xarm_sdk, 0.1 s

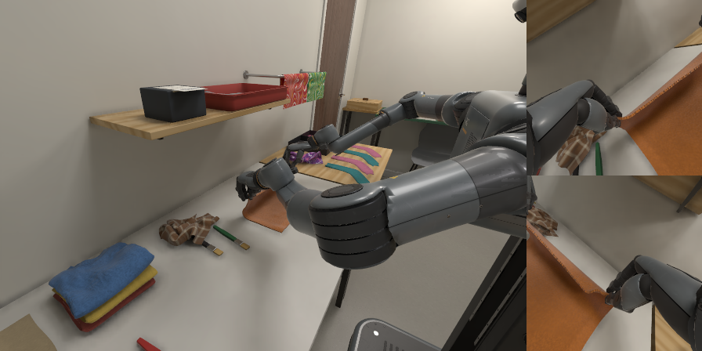R 666 -220 891, 24 20 -95, 92 27 28, 0, tips 19 36 124, 24 55 126, 6 52 125, -13 48 121. L 666 96 894, 24 -19 -95, -93 22 -28, 0, tips 15 -42 124, 24 -54 126, 6 -52 125, -13 -48 121. Base. Camera 262 688 1317, 46 -77 -43, -85 -52 2
right.set_servo_cartesian([666.4, -219.6, 891.4, 163.4, -6.6, 108.6])
right.set_gripper_position(3)
right.move_thumb(18.9, 36.5, 124.2)
right.move_index(24.1, 54.6, 126.1)
right.move_middle(5.6, 52.0, 124.8)
right.move_ring(-12.6, 47.9, 121.3)
left.set_servo_cartesian([665.9, 95.9, 894.1, -163.5, -7.3, -105.5])
left.set_gripper_position(0)
left.move_thumb(15.0, -42.0, 123.9)
left.move_index(24.0, -53.7, 125.7)
left.move_middle(5.6, -51.7, 124.8)
left.move_ring(-12.6, -47.8, 120.7)
base.move(0.0, 0.0, 0.0)

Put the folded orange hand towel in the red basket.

right.set_servo_cartesian([642.7, -220.1, 884.4, 159.6, -5.9, 109.2])
right.set_gripper_position(0)
right.move_thumb(23.7, 78.9, 99.7)
right.move_index(22.1, 23.8, 110.9)
right.move_middle(5.6, 39.0, 117.7)
right.move_ring(-13.1, 48.2, 121.2)
left.set_servo_cartesian([638.5, 93.9, 887.7, -160.0, -6.3, -105.0])
left.move_thumb(23.2, -83.9, 98.8)
left.move_index(22.0, -26.4, 111.7)
left.move_middle(5.6, -37.9, 117.1)
left.move_ring(-13.0, -47.9, 120.7)
base.move(-0.1, 0.0, 0.0)
